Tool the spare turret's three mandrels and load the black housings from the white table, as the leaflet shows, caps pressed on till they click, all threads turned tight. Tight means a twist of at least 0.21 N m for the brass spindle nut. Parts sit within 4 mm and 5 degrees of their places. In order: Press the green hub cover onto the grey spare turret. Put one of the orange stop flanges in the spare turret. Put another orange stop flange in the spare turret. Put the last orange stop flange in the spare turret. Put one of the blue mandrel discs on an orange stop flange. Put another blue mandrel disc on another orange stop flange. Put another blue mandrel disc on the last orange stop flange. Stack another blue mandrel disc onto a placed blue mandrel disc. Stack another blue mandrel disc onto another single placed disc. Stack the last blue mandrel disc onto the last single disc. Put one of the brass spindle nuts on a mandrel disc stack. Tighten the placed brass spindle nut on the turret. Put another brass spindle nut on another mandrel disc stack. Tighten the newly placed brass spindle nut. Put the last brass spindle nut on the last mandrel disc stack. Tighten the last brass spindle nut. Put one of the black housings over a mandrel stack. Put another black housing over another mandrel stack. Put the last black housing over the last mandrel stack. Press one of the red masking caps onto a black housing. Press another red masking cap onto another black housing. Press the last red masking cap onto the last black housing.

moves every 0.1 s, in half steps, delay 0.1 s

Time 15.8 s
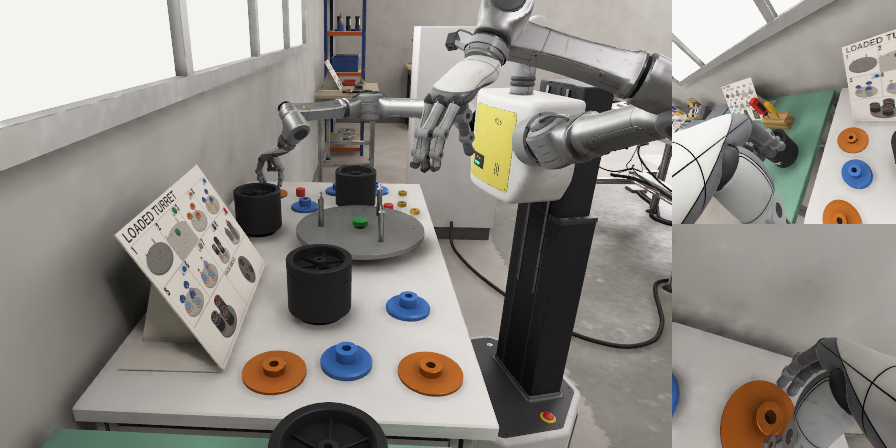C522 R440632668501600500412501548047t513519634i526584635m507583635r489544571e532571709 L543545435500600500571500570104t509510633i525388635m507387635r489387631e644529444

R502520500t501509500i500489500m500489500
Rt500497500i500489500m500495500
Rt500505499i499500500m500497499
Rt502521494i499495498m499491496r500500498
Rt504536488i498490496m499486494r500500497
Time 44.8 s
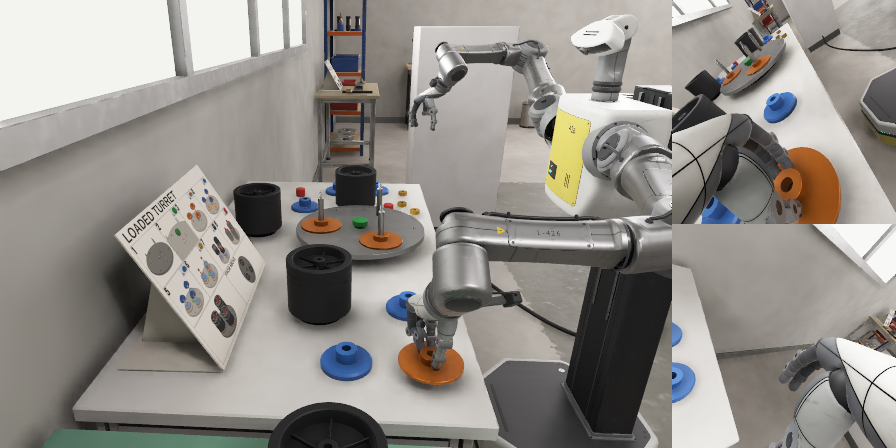C522 R578582693500600500442500581072t511507634i526595635m507594635r489543571e673525709 L543627425500600500519500402031t515474634i525426635m506427635r489455562e629568411

L520440587500518500500t503463486r500499499
L523462601500520498500t503463486r500499499
L525474607500522498500t503463486e494492500
L523476607502522500500t503463486e488494501
L525476607502522500500t503463486
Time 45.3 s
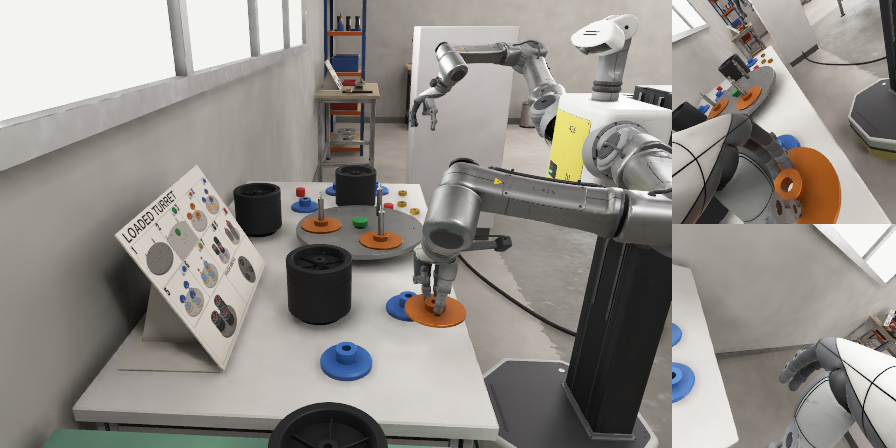C522 R578582693500600500442500581072t511507634i526595635m507594635r489543571e673525709 L548617450500600499501499400031t515474634i525426635m506427635r489454560e630563411

L525476609502522500500t503463486
L525476609502522500500t503463486
L523476609502522500500t503463486
L521476609502522500500t503463486
L519476609502522500500t503463486
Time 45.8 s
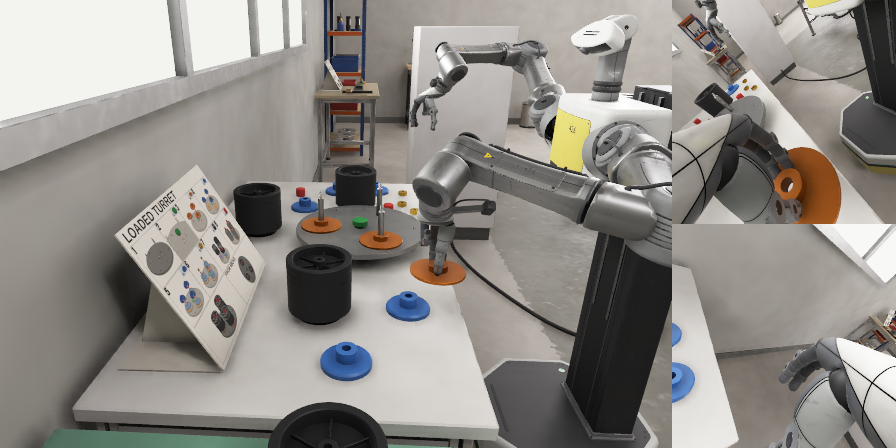C522 R578583693500600500442500581072t511507634i526595635m507594635r489543571e673525709 L554611478500600499481499402031t515474634i525426635m506427635r489454560e621567414

L515476609502522498500t503463486e428526535
L509476609502522498500t503463486e422522540
L501474610502522500500t503463486
L497474610502522500500t502463486
L491474608502522500500t502463486
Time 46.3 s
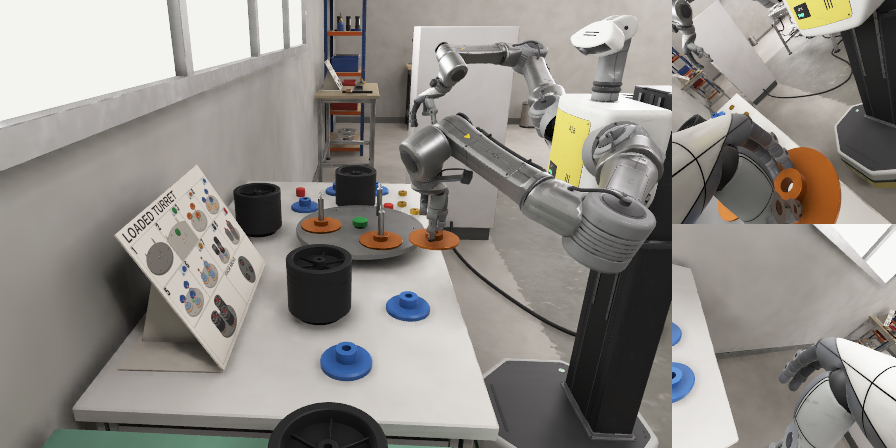C522 R578583693500600500442500581072t511507634i526595635m507594635r489543571e673525709 L555605507500600499462499408031t515474634i525426635m506427635r489454560e601573425

L487476605502522500500t502463486
L479476605502522500500t502463486
L475476605502522502500t502463486
L471476605502522502500t502463486
L469476603502522502500t502463486
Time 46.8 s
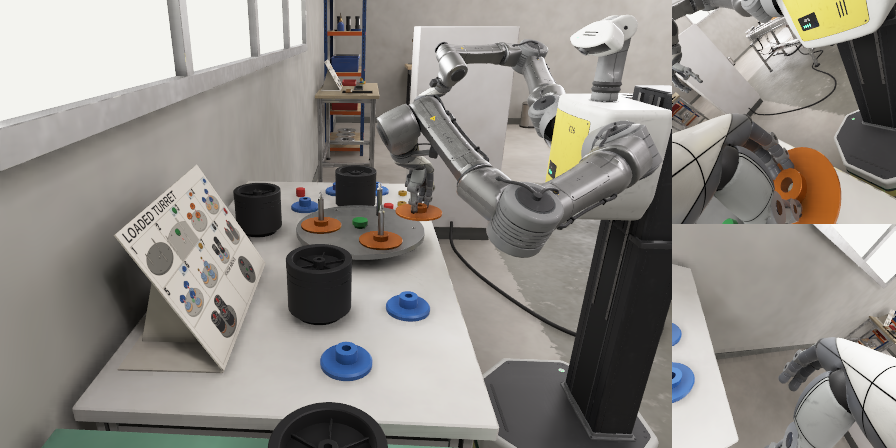C522 R578583693500600500442500581072t511507634i526595635m507594635r489543571e673525709 L549600535500600499444500417031t515474634i525426635m506427635r489454560e578576449

L469476601502522500500t502463486
L469476601502522500500t502463486
L469476603502522502500t502463486
L467476601502520502500t502463486e456470618
L467476601500520502500t502463485e464462622
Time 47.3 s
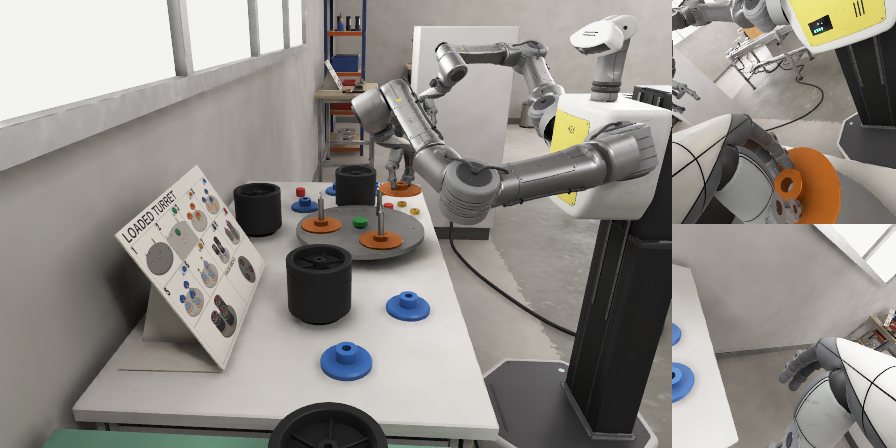C522 R578583694500600500442500581072t511507634i526595635m507594635r489543571e673525709 L540594563501600500428501430031t515474634i525426635m506427635r489454560e563571479

L467476599500520502500t502463485
L469480599502522502500t501463486
L472488591502520502500t501464486i498520494
L481510563502514504500t501463486
L491528530t501463486
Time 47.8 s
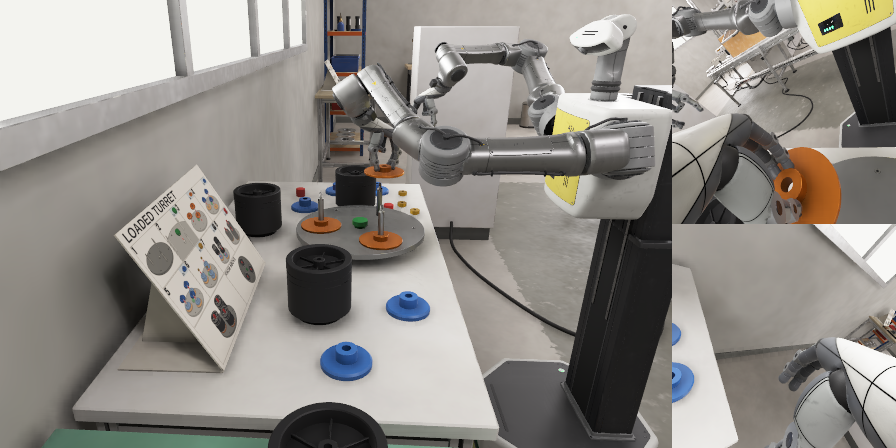C522 R578583694500600500442500581072t511507634i526595635m507594635r489543571e673525709 L533592587501600499417500444031t515473634i526426635m506426635r489454560e559564509

L496524504t501463486
Lt501463486
Lt501463486
Lt501463486
L502500498500500500500t501463486
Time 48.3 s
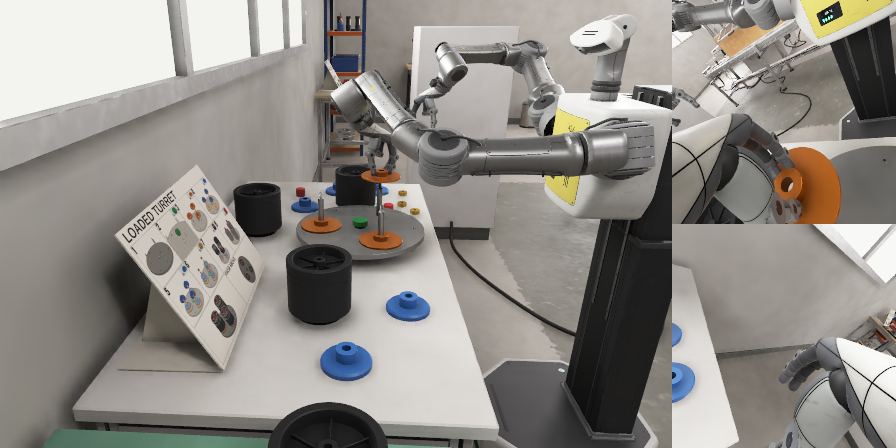C522 R578583693500600500442500581072t511507634i526595635m507594635r489543571e673525709 L532595588500600500417500444031t515473634i526426635m506426635r489454560e560565510

L500514498498500498500t501463486
L498530500498500496500t501463486
L498544500498500496500t501463486
L500550498t501463486
L502562498t501463486e504530502
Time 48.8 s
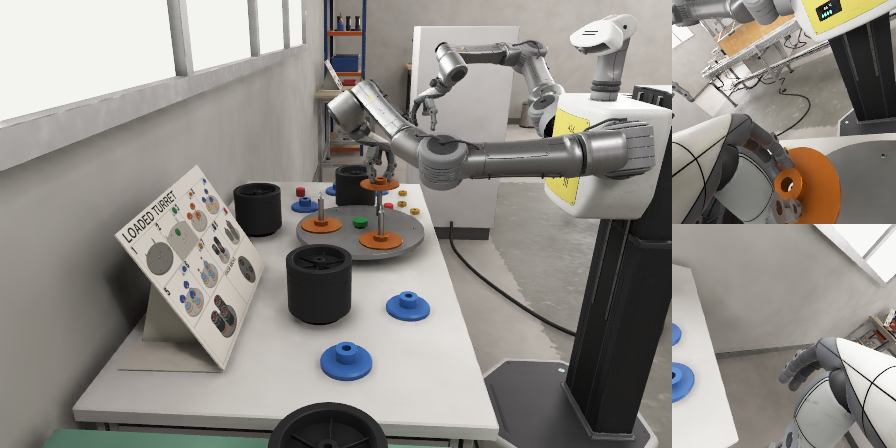C522 R578583694500600500442500581072t511507634i526595635m507594635r489543571e673525709 L531604588503600498417501444031t515473634i526426635m506426635r489454560e560570512

L504572498t501463486
L504576498t501463486m500518493
L502570498t501463486
L502554498t501463486
L504536498t501463486
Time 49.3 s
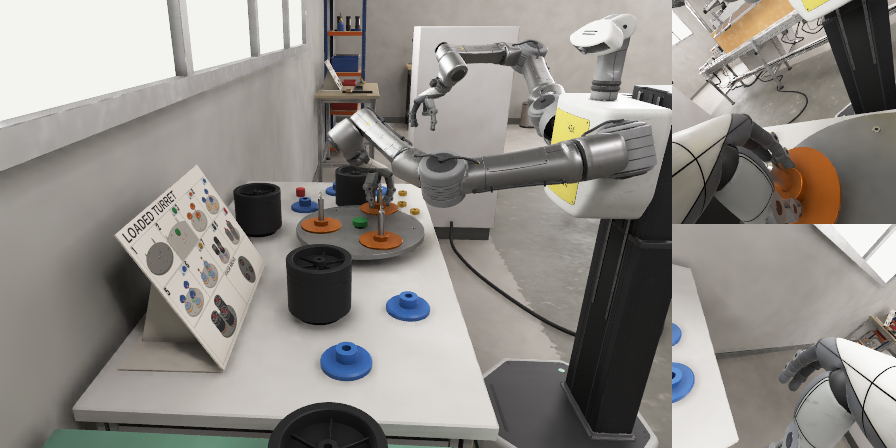C522 R578583694500600500442500581072t511507634i526595635m507594635r489543571e673524709 L531623588503600498417501444031t515473634i526426635m507426635r489454560e562580512

L504516498t501463486
Lt501463486
L502500498t501463486
Lt501463486
Lt500472491i498515496m500513496
L502498498t500490498i499505499m500505499
L502494498t500501500i500499500m499500500
L502492498m500499500
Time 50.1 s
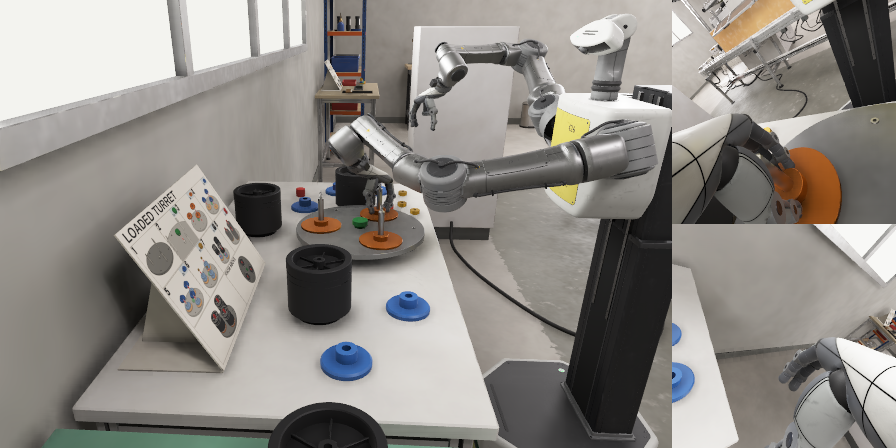C522 R578583694500600500442500581072t511507634i526595635m507594635r489543571e673524709 L531625588502600498417501444034t514475634i526425636m507426636r489454560e562581512

L502484498i500499500
L502460496t500500499i500499500m500499500
L502434496t500502500i500497500m500497500
L504408498t499506500i500494500m500494500r500501503e490444508
L502392498t499507501i499492500m500491500r500502506
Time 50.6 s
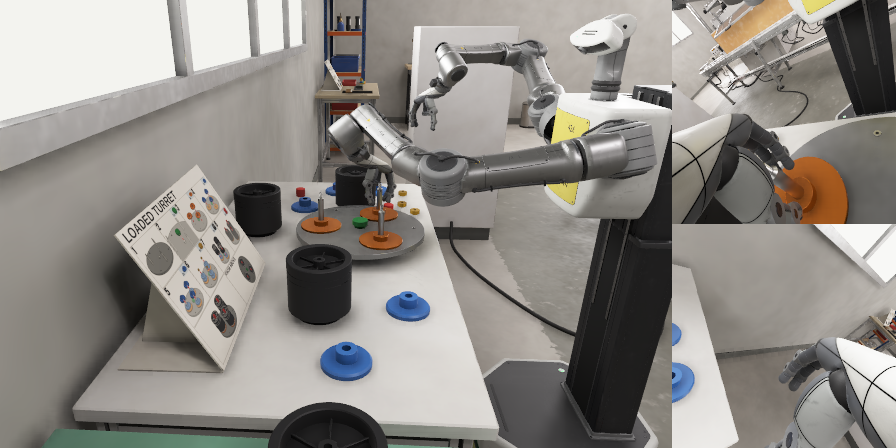C522 R578583694500600500442500581072t511507634i526595635m507594635r489543571e673524709 L531612588502600498417501444041t514478634i527421636m507421636r489454561e561574511

L500386492t499508500i499490500m500490500r500503507
L499388482500494498500t499509500i499490500m500489500r500501506e494432500
L496406454500484500500t498510500i500489500m500489500r500500505e494434456
L492430424500474500500i500494500m500494500e498452418
L487466399500466500500r500500502e505488394
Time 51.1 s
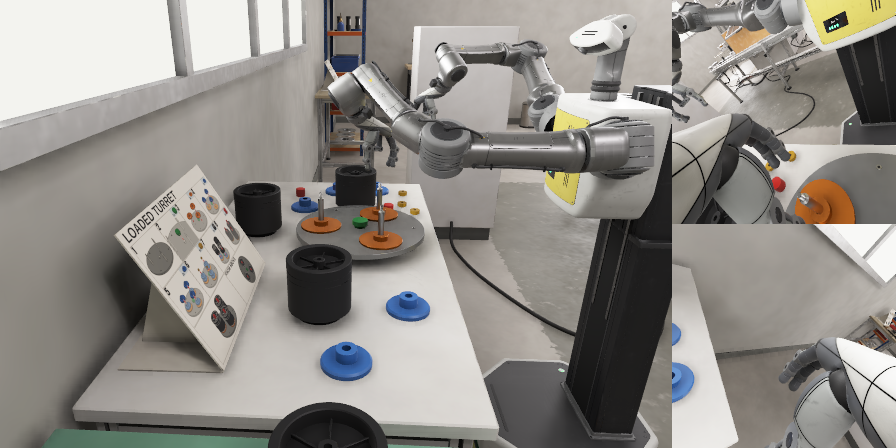C522 R578583694500600500442500581072t511507634i526595635m507594635r489543571e673525709 L530587580502600498423500436070t512492634i526406636m507405636r489456570e559559502

L485494387500462500500e512508382
L484510383500462498500e520518383
L484512385500460498500e528514385
L485514387500460500500
L486514385500462500500
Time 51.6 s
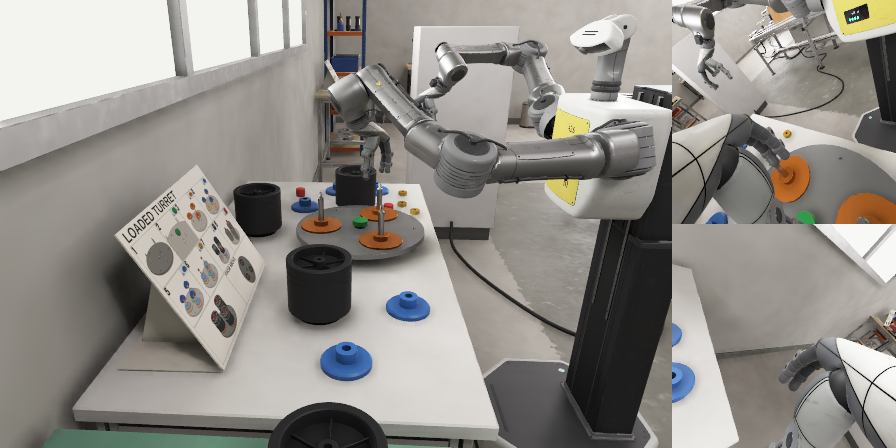C522 R578583693500600500442500581072t511507634i526595635m507594635r489543571e673525709 L525588551502600499450500413072t511493634i526406636m507405636r489456571e565561470

L486512385500462500500
L486514385500460500500e546520414
L485514387500460500500
L485514387500462500500
L485512387498462500500
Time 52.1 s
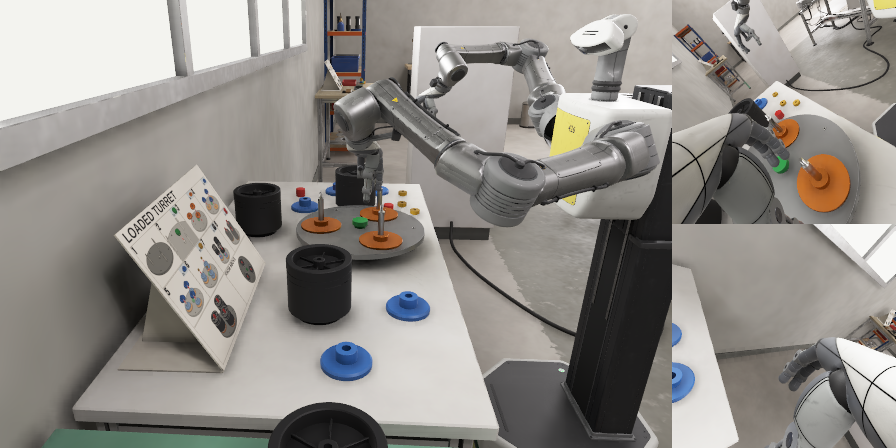C522 R578583693500600500442500581072t511507634i526595635m507594635r489543571e673524709 L521592521502600500484500401072t511493634i526406636m507405636r489456571e579565446

L485512387498462502500
L486512385500460502500
L484512385500460500500e557494445
L483512387500462500500e554488451
L485512389498462502500
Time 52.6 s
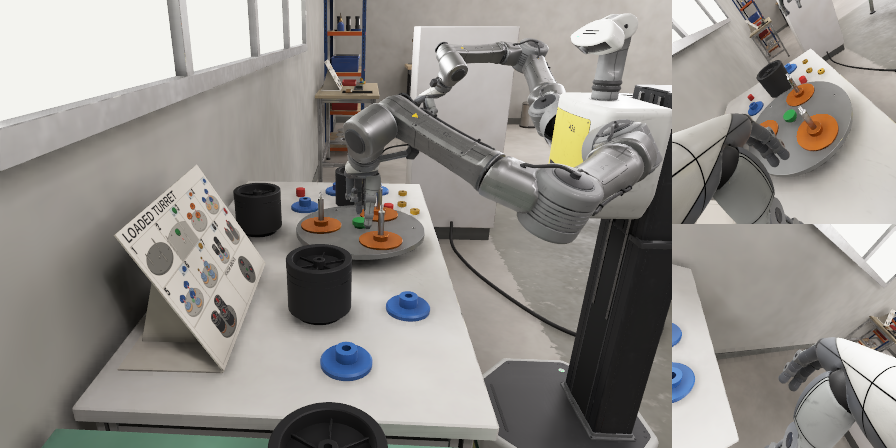C522 R578582693500600500442500581072t511507634i526595635m507594635r489543571e673524709 L516595492502600501520500402072t511493634i526406636m507405636r489456571e594564430

L485514389498462502500
L485510387498460502500
L485514387500460500500
L485514387500460500500
L483514387498460502500
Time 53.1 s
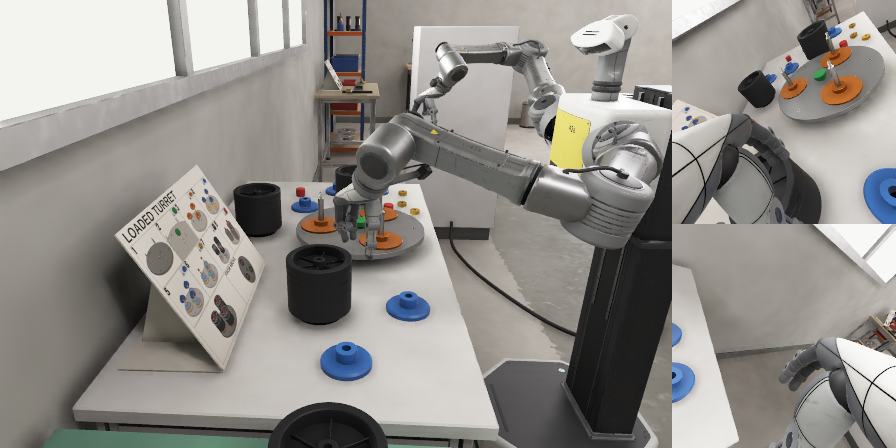C522 R578583693500600500442500581072t511507634i526595635m507594635r489543571e673525709 L511599462502600501553500415072t511493634i526406636m507405636r489456571e605563422

L485512389498462502500e527490485
L485514391498462502500e519492487
L485520393498462502500e512500491
L488544407498466502500e512512493
L492566426498474502500e508526496
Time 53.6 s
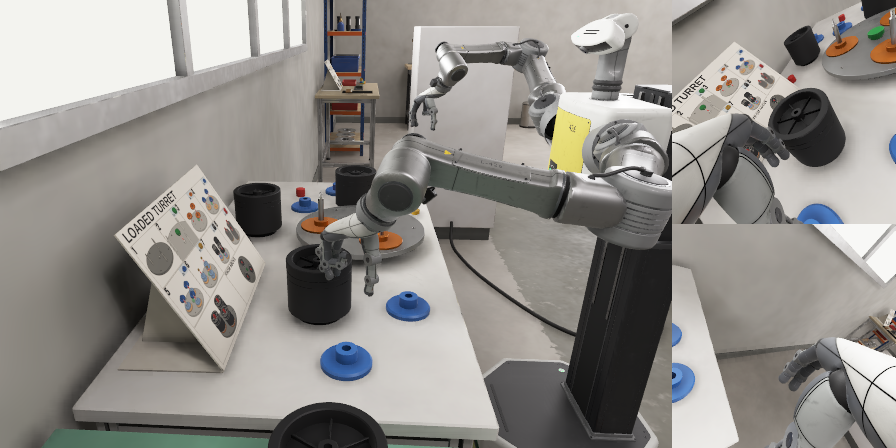C522 R578583693500600500442500581072t511507634i526595635m507594635r489543571e673525709 L507606435501600501578500438072t511493634i526406636m507405636r489456571e611562418

L496568458498484500500e500528500
L499554486e500520502
L500532500e500512502
Re494502502 L502510502e498508502
hold
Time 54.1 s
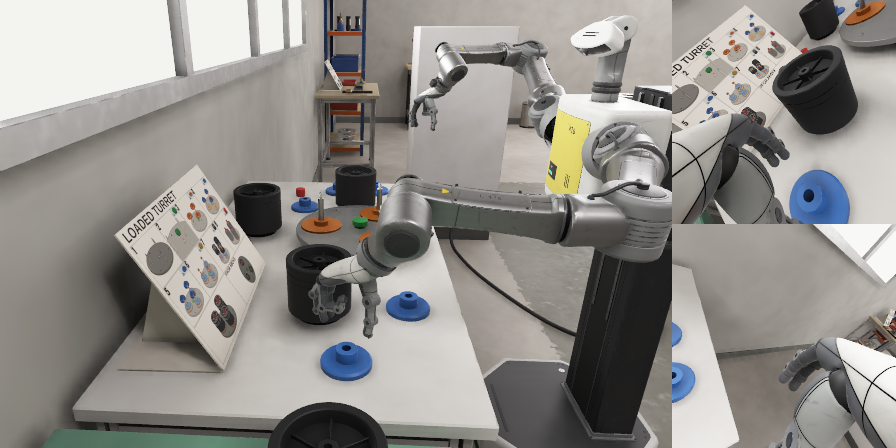C522 R578583693500600500442500581072t511507634i526595635m507594635r489543571e673525709 L506618429501600500582500443072t511493634i526406636m507405636r489456571e612566418

hold
L502522504t500499500m500502500
L500542506500500502500t501496500i500504500m500505500
L500558506t501493500i500507500m500509500
L500560504t502490500i500510500m500510500
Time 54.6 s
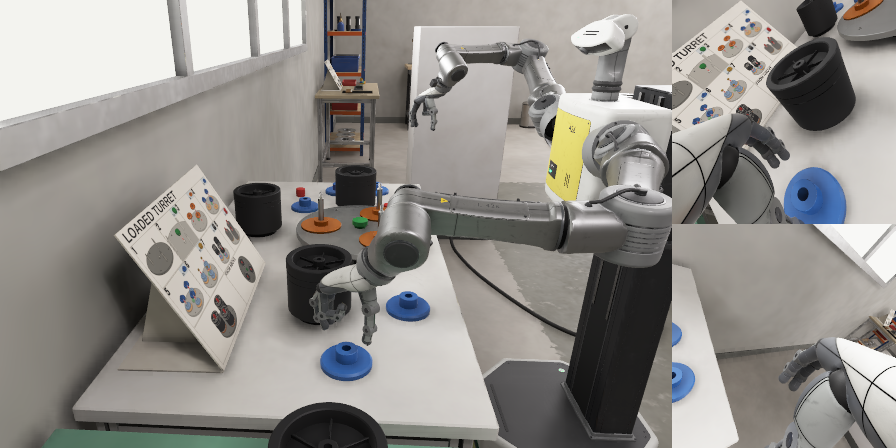C522 R578583693500600500442500581072t511507634i526595635m507594635r489543571e673525709 L505625429500600500582500443063t512489634i526409636m507411636r489456571e612570418

L502552502t502490500i500510500m500511500
L502538500t502490500i500511500m500511500
L502518500t502490500i500511500m500511500
L502506500t502490500i500511500
Lt501494500i500506499m500501499
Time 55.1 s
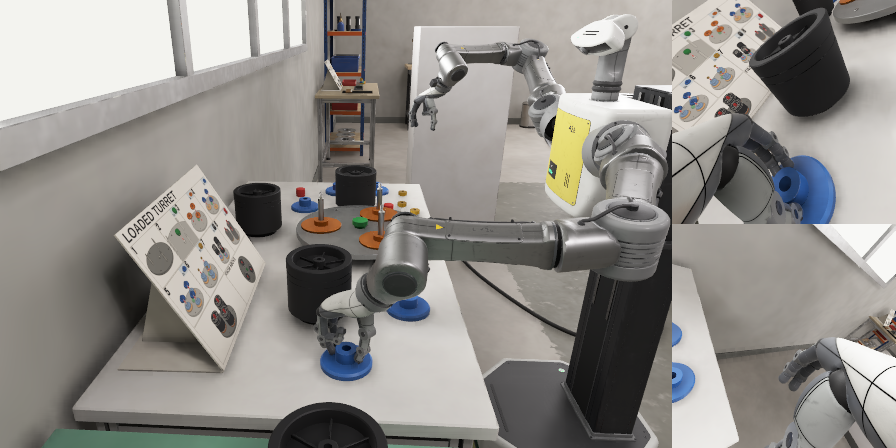C522 R578582693500600500442500581072t511507634i526595635m507594635r489543571e673525709 L505633430500600500582500443034t514476635i526425636m507426636r489456571e611574419

Lt500494499m500505498
Lt502480494i498511496m499512495r500500498
Lt503467488i497518495m499519493r500500497
Lt504463486i497519494m499519492r500500497
Lt504463486i498520494m499520492r500500497
Lt504463486r500500497
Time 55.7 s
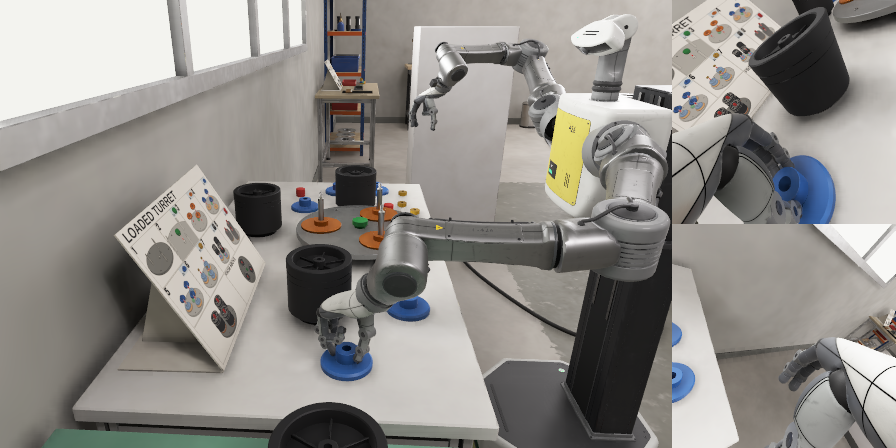C522 R578583693500600500442500581072t511507634i526595635m507594635r489543571e673525709 L505634429500600500582500443031t515474634i526427635m507427635r489456568e611574419

Lt504463486i497520494r500500497
Lt504463486r500499497
L502492502t504463486r500499497
L502470502t504464487m500519493r500499497
L506442506t503464487r500499497
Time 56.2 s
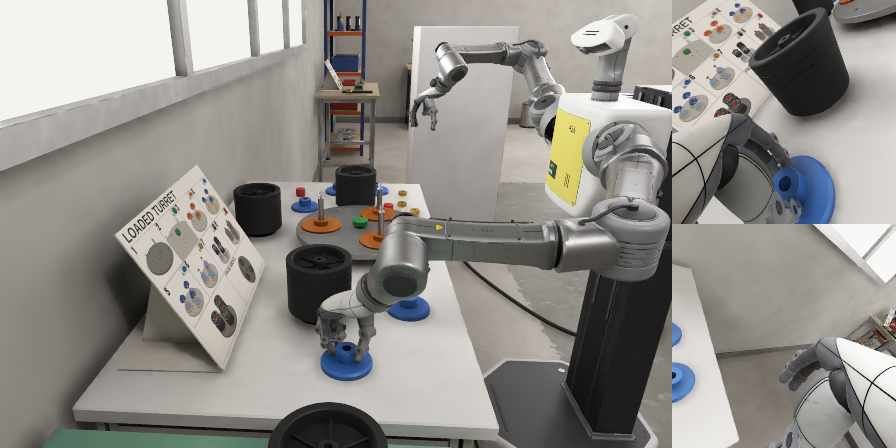C522 R578583693500600500442500581072t511507634i526595635m507594635r489543571e673525709 L505633430500600500582500443031t515474634i526427636m506427635r489455563e612573419

L519422525500498500500t503465487i498519494m500518493
L534420548t503465487r500499499e531446481
L547436570500496500500t503466488i497518494e539448478
L554454583t503467488m499517493
L558466591502496500500t503467489
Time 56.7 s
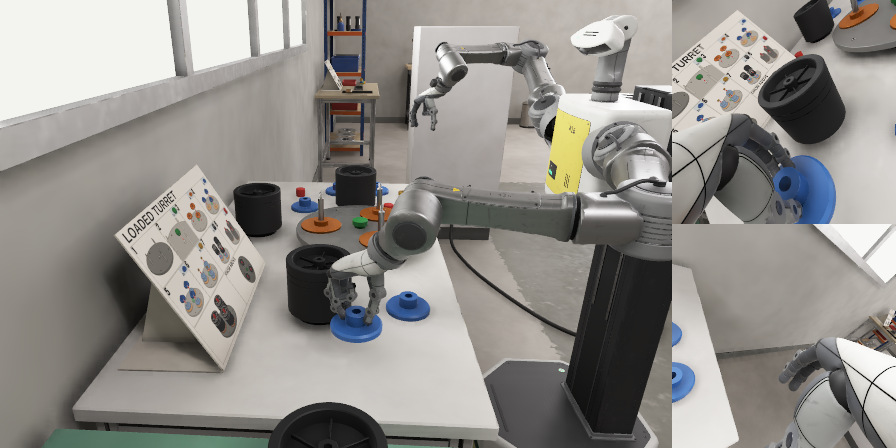C522 R578582693500600500442500581072t511507634i526595635m507594635r489543571e673525709 L512616441500600499584500445031t514474634i526427636m507427636r489454560e621561414

L558470591502496500500t502467489
L558470591502496498500t502467488m500517493
L558470591502496498500t502467488
L554468593500496500500t502467488
L547468594500496500500t502466488
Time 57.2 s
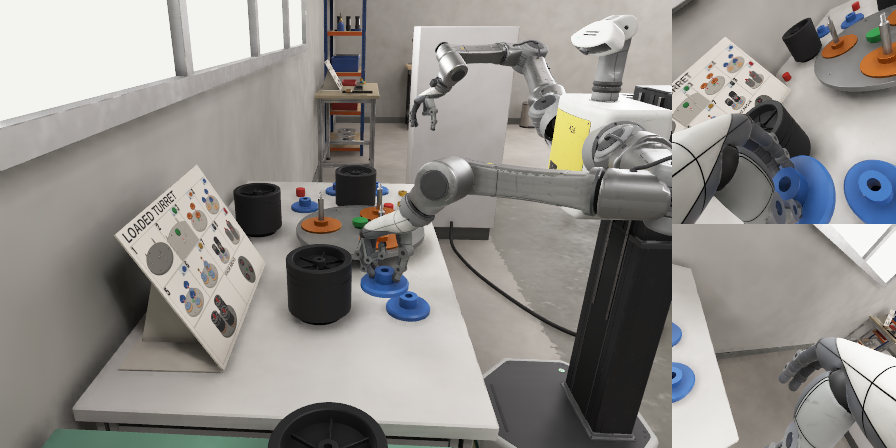C522 R578583693500600500442500581072t511507634i526595635m507594635r489543571e673525709 L527609464500600499586500449031t514475634i525427635m506427636r489454560e628554412

L537468600502496500500t502465487
L531468602502496498500t502465487i498519494
L523466603502494498500t502465487
L515466605t502465487m500518492
L507466606502496500500t502465487
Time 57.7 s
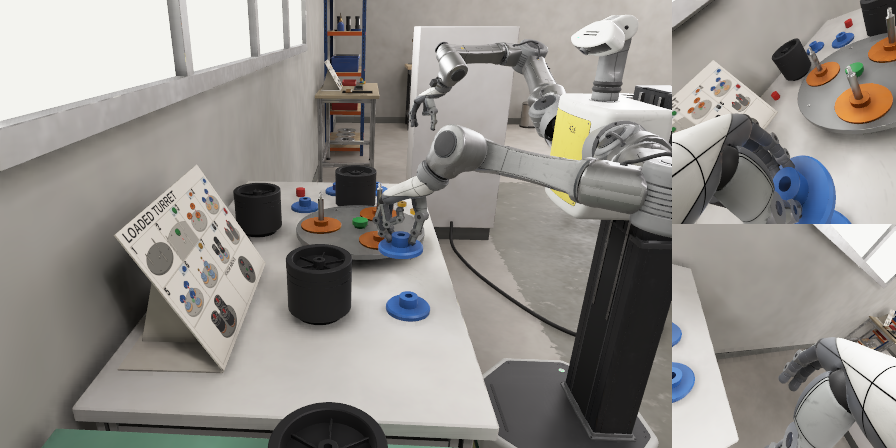C522 R578583693500600500442500581072t511507634i526595635m507594635r489543571e673525709 L535600491500600500588500453031t514474634i526427636m507427636r489454560e617558416

L499468604500496500500t502466488i497518494m499518493e408526544
L493468604500496500500t502466488e401520557
L487468603500496500500t502466488e401516567
L485468605502496500500t502466488e402514575
L483470603502496502500t502465488e408506582
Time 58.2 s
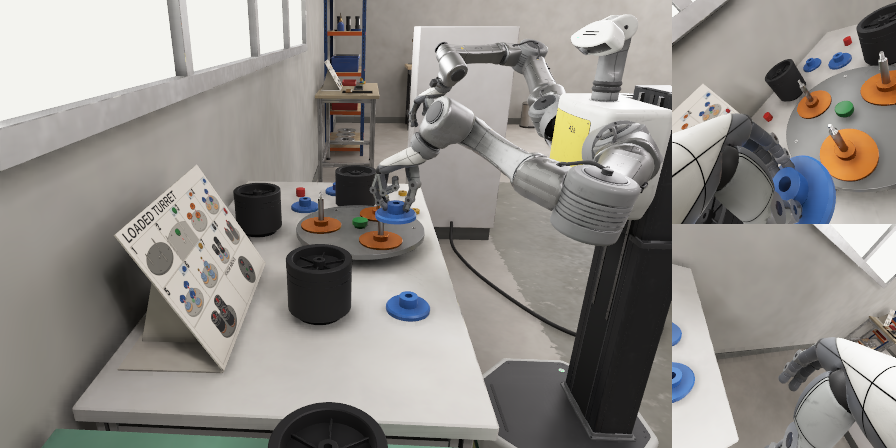C522 R578583693500600500442500581072t511507634i526595635m507594635r489543571e673525709 L533593518501600500590499457031t514474634i525427635m506428636r489454560e593563431

L483474601500496502500t502465487
L485480593500496502500t502465487
L491506564t502465488
L497526530t502465487i498519494
L502524506t501465487
